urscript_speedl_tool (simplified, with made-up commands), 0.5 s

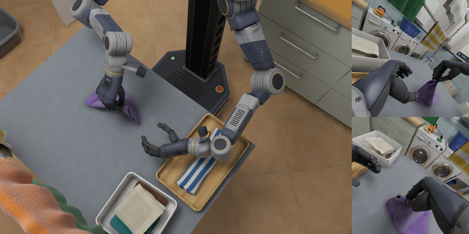R -192 958 430, 16 99 -3, -59 7 -81, 0, tips 15 39 125, 21 52 126, 5 51 126, -13 47 121, -28 49 109. L -78 974 334, -67 28 69, 72 1 69, 55, tips 15 -12 125, 21 -81 125, 4 -82 125, -12 -82 121, -28 -84 109. Base. Camera 1099, 0 93 37, 100 0 0

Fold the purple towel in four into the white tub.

right: speedl(in_tool([0.003, -0.008, -0.028, -0.03, 0.03, -0.02]), a=5)
right: rq_move(255)
right: set_thumb([0.000, 0.000, 0.000])
right: set_index([0.000, 0.000, 0.000])
right: set_middle([0.000, 0.000, 0.000])
right: set_ring([0.000, 0.000, 0.000])
right: set_little([0.000, 0.000, 0.000])
left: speedl(in_tool([0.000, 0.000, 0.000, 0.00, 0.00, 0.00]), a=5)
left: rq_move(109)
left: set_thumb([0.000, 0.000, 0.000])
left: set_index([0.000, 0.000, 0.000])
left: set_middle([0.000, 0.000, 0.000])
left: set_ring([0.000, 0.000, 0.000])
left: set_little([0.000, 0.000, 0.000])
set_base([0.000, 0.000, 0.000])
